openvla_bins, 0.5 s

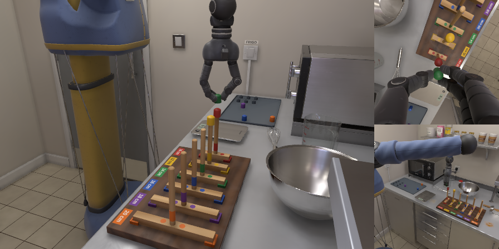R 103 -97 905, 0 92 39, -100 -1 2, 9, tips 0 -16 175, 15 16 177, -15 14 177. Base. Camera 498, 0 -93 -38

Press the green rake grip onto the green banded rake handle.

97 148 39 128 128 128 0 128 128 128 128 128 128 128 128 128 128 128 128
